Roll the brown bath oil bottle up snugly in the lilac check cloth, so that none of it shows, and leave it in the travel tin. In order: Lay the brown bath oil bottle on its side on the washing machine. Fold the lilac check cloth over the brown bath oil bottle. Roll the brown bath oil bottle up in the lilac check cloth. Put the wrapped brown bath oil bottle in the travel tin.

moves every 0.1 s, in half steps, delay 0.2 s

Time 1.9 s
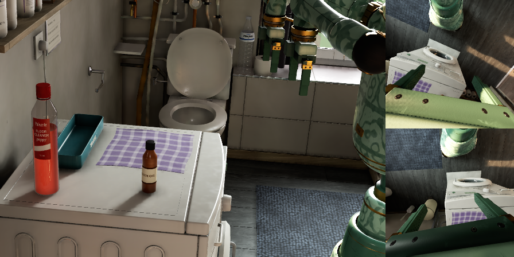C523 R572649733501600500509500400110e598595801 L580638653500600499509499400110e607593587

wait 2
B503500501
B506500501
B508501501
B511501502
B513501503
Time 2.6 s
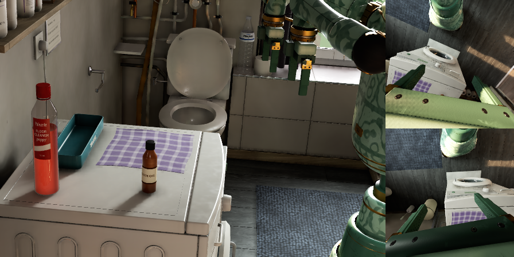C523 R570649733501600500509500400110e595595800 L578638652500600499509499400110e605593587

B515501504
B518501504
B520501504
B522501504
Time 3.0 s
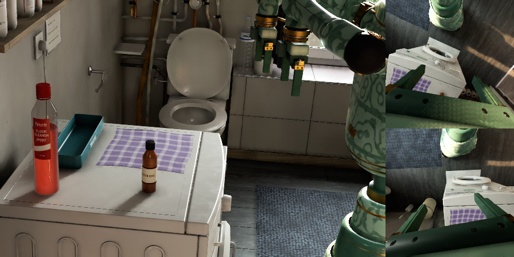C523 R564649731501600500510500401110e587595798 L573638650500600499510499401110e600593585

R500500500 L500500500 B524502505
B525502505
B526501505
B526501505
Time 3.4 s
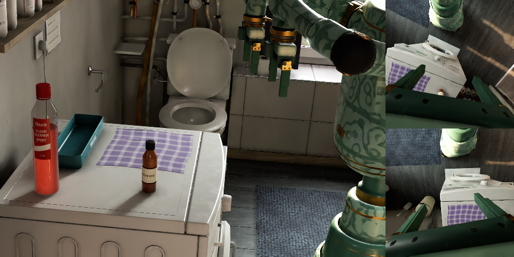C523 R553649728501600500512500401110e576595795 L564638648500600499512499401110e591593582

B526502505
B527502506
B527502506
B526502505
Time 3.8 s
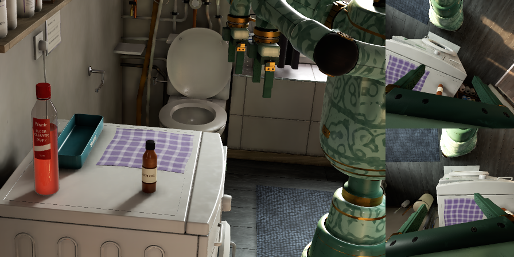C523 R541649724501600500513500401110e562595792 L553638644500600499513499401110e581593579

B527502505
B525501505
B524501505
B523502505
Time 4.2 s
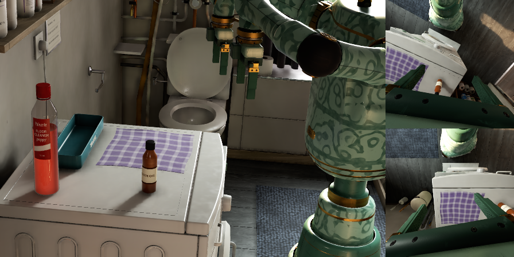C523 R528649719501600500515500401110e549595788 L540638640500600499515499401110e571593576

B521502504
B519501504
B517501504
B515501503
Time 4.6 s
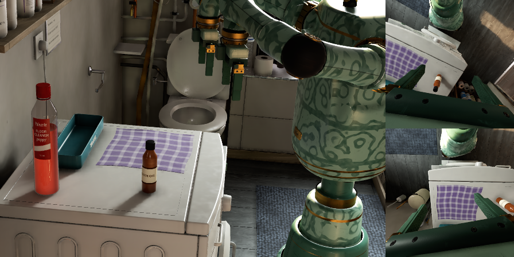C523 R519649716501600500516500401110e538595785 L533638636500600499516499401110e564593573

B512501502
B510500502
B507500502
B504500501
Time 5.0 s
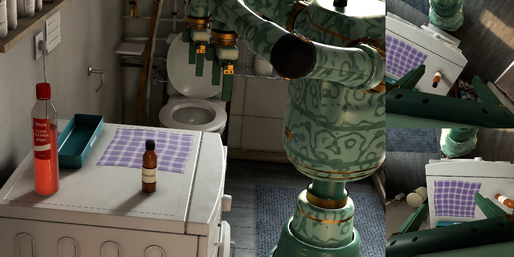C523 R512649714501600500517500402110e532595783 L527638634500600499517499402110e559593571

hold
hold
hold
hold
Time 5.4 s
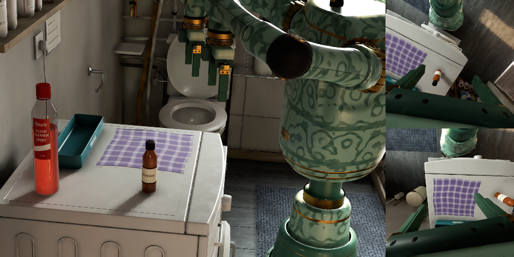C523 R511649713501600500518500402110e531595783 L526638634500600499518499402110e558593571

R506500499503506495475 L500500500500498500460
R515498499505512487500 L500500498500496500460
R524498495507518479500 L499502496500492500460
R532500495510524473500 L499504496500490500463
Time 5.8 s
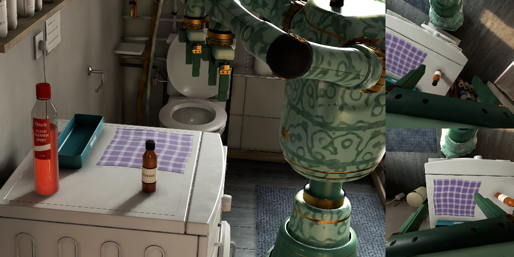C523 R512649714504600501514501401090e530595782 L526638634500600499519499402080e558593571

R536500494513528468500 L499504494500488500500
R539498490514530466500 L499502494500488500500
R541498491514532464500 L499502494500488500500
R539498490514532464500 L499504496500486500500
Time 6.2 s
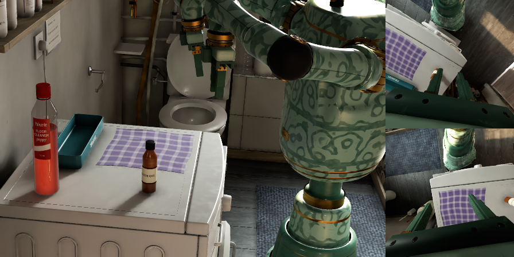C523 R519649712526596507496508400085e527596776 L526639633500600499527499404033e559594570

R537498490514532464500 L499504496500486500500
R537498488516532465500 L499502494500488500500
R536498487516532465500 L499502494500488500500
R532498486515530467500 L499504494500486500500
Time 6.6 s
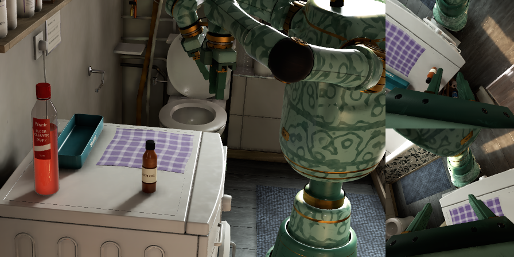C523 R528648710553584508476524406085e524600773 L525640632500600499536499407033e559595569

R530500486515530467500 L499504496500486500500
R528500484515532467500 L499502496500488500500
R526500483515532467500 L499502496500488500500
R524500483515532467500 L499502494500488500500
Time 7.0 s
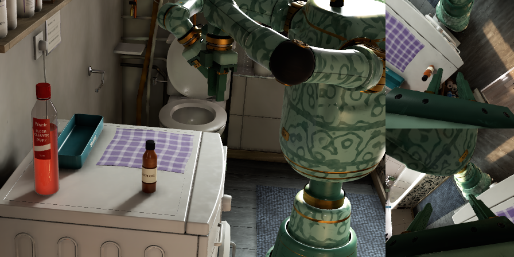C523 R535648707574567502463544418085e523608772 L525641630500600499546499411033e560596568

R523500480516532465500 L499504494500488500500
R519502478515532467500 L499504496500486500500
R518502475515532467500 L499504494500486500500
R516502475515532467500 L499502494500488500500
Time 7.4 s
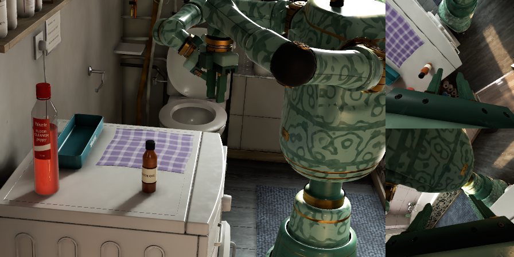C523 R540648702588546489459564435085e523617773 L525641629500600499554499416033e560597568

R514502472515532467500 L499502494500488500500
R512502472515532467500 L499502496500488500500
R509502469516532465500e513528515 L499504496500488500500
R507500469516532465500 L499504494500486500500
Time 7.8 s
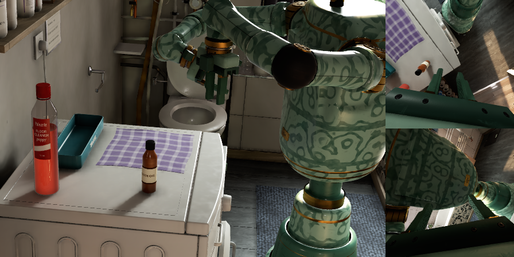C523 R543648696593525472464581454085e526625776 L524642628500600500562499422033e561598567

R503500466515532467500 L499502494500486500500
R502500464515532467500 L499502496500488500500
R500498463516532465500 L499504496500488500500
R496498464516532465500 L499504494500486500500
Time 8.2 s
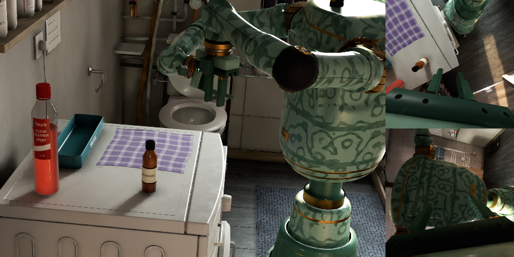C523 R544649689588505452479594473085e529631779 L524643626500600500570500429033e561598566

R494498464516532465500 L499502494500486500500
R492496463514532464500 L499502494500488500500
R490494463514530464500e515510516 L499504494500488500500
R487494464516530465500 L499504496500488500500
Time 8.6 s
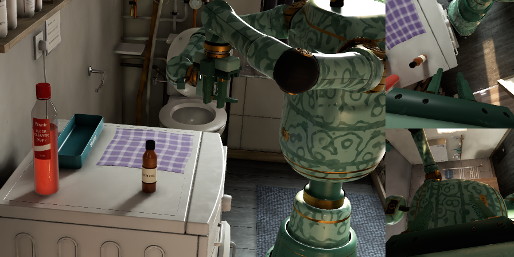C523 R543648680571489430505599489085e532636782 L524644625500600500578500437033e562599565

R485496464516530463500 L499502496500486500500
R483494466516528463500 L499502494500486500500
R483492466516528463500 L499504494500488500500
R481492465516528463500 L499504494500488500500
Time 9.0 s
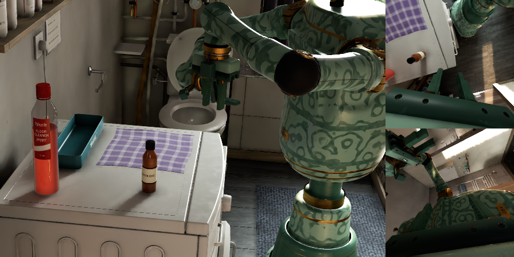C523 R540647672549482415532595498085e535638784 L524645624500600500584500445033e562600564

R481490467516526463500 L499502494500488500500
R478488469518526463500 L499502496500488500500
R476488470518526463500 L499504496500486500500
R473486472520526463500 L499504494500486500500
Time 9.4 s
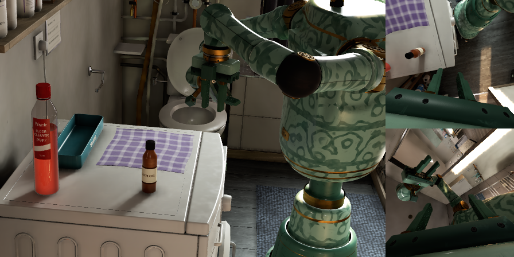C523 R536645665529482406556583502085e536640785 L523645623501600500588500452033e563601564

R469486473522526464500 L499502494500488500500
R464486476522524466500 L499502494500488502500
R460488479524524466500 L499504494500488502500
R451488481526524467500 L499504496500488500500
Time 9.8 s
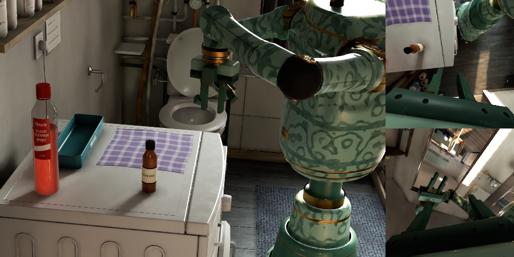C523 R528643658504496400580560501085e535639784 L523646621500600500593500463033e564602563

R440492483526526467500 L499504496500486498500e498514500
R434494485526526467500 L499504494500486500500
R427498488526524465500e467440472 L499502494500488500500
R426500492526524467500 L499502494500488500500
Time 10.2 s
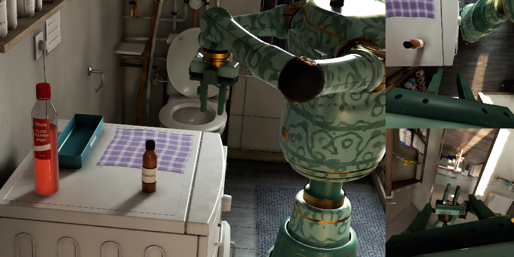C523 R517641654489514402591541495085e529630780 L523647620500600500596500471033e564604562

R423502496526524465500 L499504496500486500500
R425504498524524464500 L499504496500488500500
R434502500521522468500 L499502494500488500500
R446500503518518473500 L499502496500490500500
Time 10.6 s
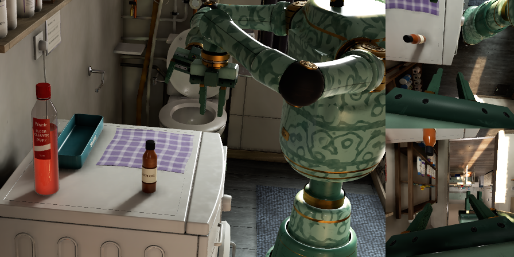C523 R500642653478537410597517484085e523614772 L523648619500600500598500481033e564605562

R460500504513514480500 L500500498500494500500
R475500503507510487500 L500500498500496500500
R489500502504506493500
hold
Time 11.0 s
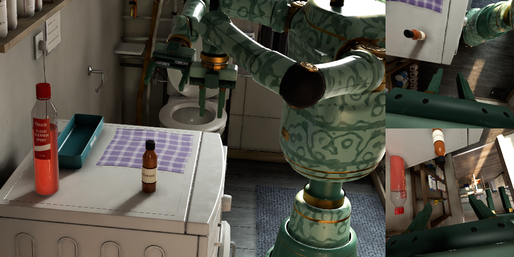C523 R490642653476551418596501473085e521606767 L522648618500600500599500487033e565605561

R500498500
hold
R500500500
R500508500e498514502 L500506500e500502500
